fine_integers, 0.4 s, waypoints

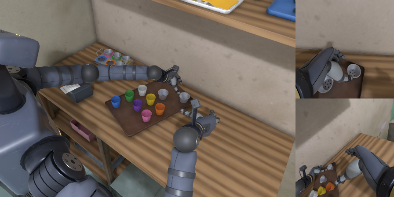R 576 -254 267, 45 76 -47, 81 -57 -14, 96, tips 15 -12 123, 21 106 124, 4 106 125, -13 107 122, -28 104 102. L 778 12 86, 35 -48 -81, -81 -59 0, 44, tips 15 -6 125, 15 -87 126, 6 -43 74, -10 -40 66, -22 -39 59. Base. Camera 92 -531 863, 45 53 -71, 78 -62 3
57560,-25397,26685,-20717,-9694,-11399,9600,1493,-1204,12306,2112,10564,12424,394,10632,12533,-1255,10668,12163,-2815,10435,10223,77801,1200,8607,24472,-12361,8011,4430,1461,-600,12468,1467,-8717,12561,621,-4342,7401,-969,-3987,6633,-2157,-3903,5930,0,0,0

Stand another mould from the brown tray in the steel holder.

57542,-25364,26696,-20712,-9701,-11399,9600,1492,-1200,12307,2112,10562,12425,393,10631,12533,-1256,10666,12164,-2815,10434,10224,78419,-2227,8550,24202,-12309,8328,4431,1464,-658,12467,1470,-8681,12560,622,-4346,7367,-974,-4031,6590,-2121,-3885,5857,-1,0,-2
